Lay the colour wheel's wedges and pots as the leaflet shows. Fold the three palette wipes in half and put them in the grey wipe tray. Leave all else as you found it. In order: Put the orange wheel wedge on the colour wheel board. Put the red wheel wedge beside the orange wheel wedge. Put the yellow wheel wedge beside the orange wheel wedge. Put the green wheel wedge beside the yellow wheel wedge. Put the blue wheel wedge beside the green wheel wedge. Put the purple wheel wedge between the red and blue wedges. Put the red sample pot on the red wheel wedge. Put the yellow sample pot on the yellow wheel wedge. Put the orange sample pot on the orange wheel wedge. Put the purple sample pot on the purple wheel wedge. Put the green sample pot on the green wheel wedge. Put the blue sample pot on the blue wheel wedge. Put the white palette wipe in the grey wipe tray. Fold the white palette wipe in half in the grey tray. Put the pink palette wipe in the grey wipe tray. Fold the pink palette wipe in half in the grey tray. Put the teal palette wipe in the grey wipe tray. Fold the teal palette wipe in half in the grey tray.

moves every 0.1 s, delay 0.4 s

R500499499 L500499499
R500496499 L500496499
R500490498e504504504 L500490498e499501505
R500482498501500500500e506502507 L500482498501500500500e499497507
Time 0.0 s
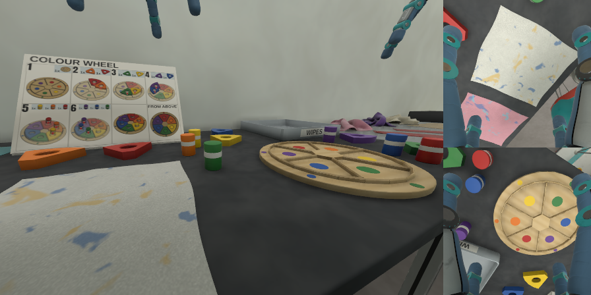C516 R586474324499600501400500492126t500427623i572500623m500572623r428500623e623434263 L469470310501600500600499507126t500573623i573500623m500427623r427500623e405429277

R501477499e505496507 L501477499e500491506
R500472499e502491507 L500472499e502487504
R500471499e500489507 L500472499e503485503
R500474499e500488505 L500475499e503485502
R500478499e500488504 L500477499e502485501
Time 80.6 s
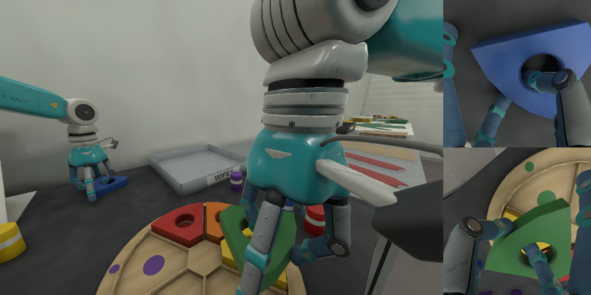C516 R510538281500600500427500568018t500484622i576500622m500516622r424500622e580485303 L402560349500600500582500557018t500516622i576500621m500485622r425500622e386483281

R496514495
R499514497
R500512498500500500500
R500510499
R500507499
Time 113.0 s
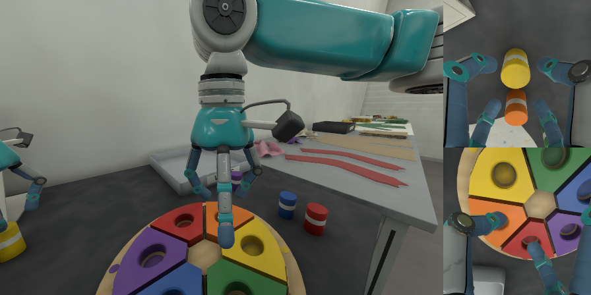C516 R501533303501600500400501499036t500475623i592500612m500525623r407500612e576485304 L407545300500600500548500588057t500535623i535500623m500465623r465500623e360466251

R543494510500502500500 L500507499
R541494509500502500500 L500504500
R535495508500502500500 L500502500
R529495507 L500500499
R520496505500501500500
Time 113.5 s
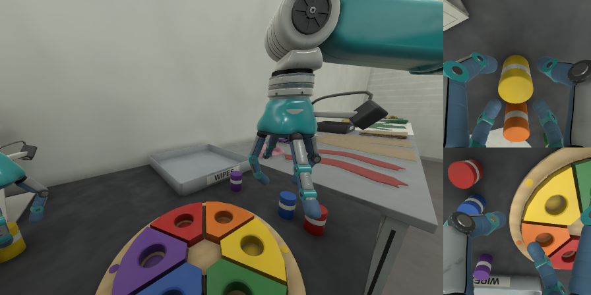C516 R523530309501600500400501502036t500475623i592500612m500525623r407500612e594483299 L407551299500600499548500588057t500535623i535500623m500465623r465500623e360469252

R514497503
R507498501
hold
hold
Lt500495500i495500500m500504500r505500500
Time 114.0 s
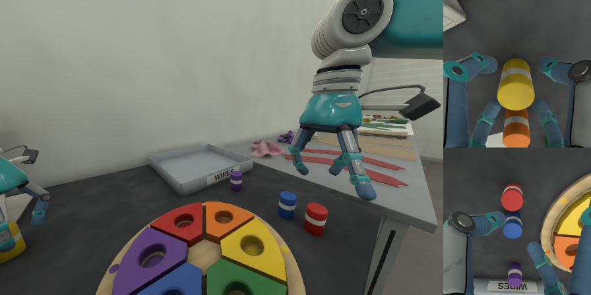C516 R541528313500600500400500505036t500475623i592500612m500525623r407500612e610481291 L407553300500600500548500588057t500535623i535500623m500465623r465500623e360470252

Lt500487500i488500500m500512500r512500500
Lt500487500i488500500m500512500r512500500
Lt500489500i488500500m500512500r512500500
Lt500496498i494500498m500506498r506500498
Lt500497500i496500500m500503500r504500500
Lt500496498i496500498m500504498r504500498
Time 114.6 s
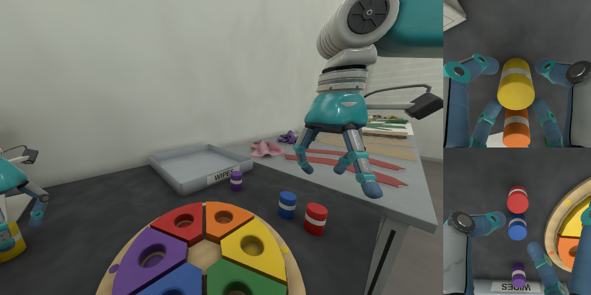C516 R542528314500600500400500505036t500475623i592500612m500525623r407500612e611481291 L407553299500600499548500588049t500531624i531500623m500468623r469500623e360470252

Lt500493498i491500497m500509497r509500497
Lt500490496i485500494m500515494r514500494
Lt500490496
Li486500494
hold
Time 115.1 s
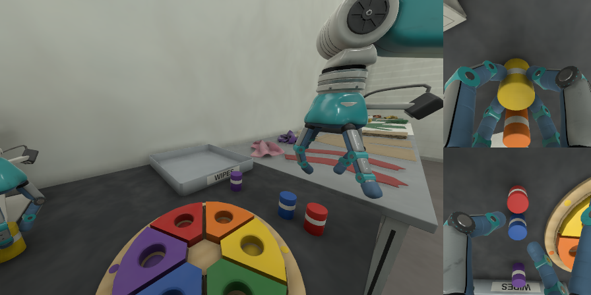C516 R542528314500600500400500505036t500475623i592500612m500525623r407500612e611481291 L407553299500600500548500588031t500521623i523500624m500477623r478500623e360470252

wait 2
Rt500497501i502500498m500502501r498500498
Rt500486504i497500502m500514504r503500502
Rt500471504i489500507m500531504r511500507
Rt500462501i484500509m500541500r516500509
Rt500466497i486500507m500536496r514500507
Rt500480496i492500502r508500503
Rt500489497i498500500
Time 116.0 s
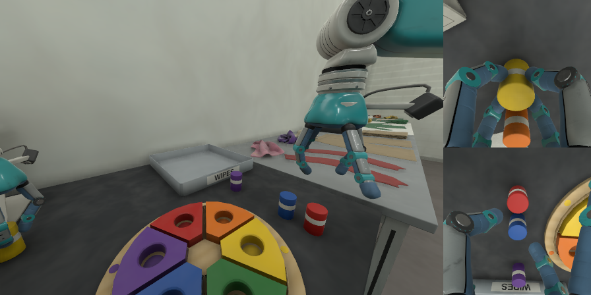C516 R542528314500600500400500505050t500468625i589500615m500532625r410500614e611481291 L407553299500600499548500588029t500520623i522500623m500478623r479500623e360470252

Rm500504499
hold
Rt500504500i498500499m500496500r502500499
R500500500t500513500i489500499m500488500r511500500
R500502500r512500500
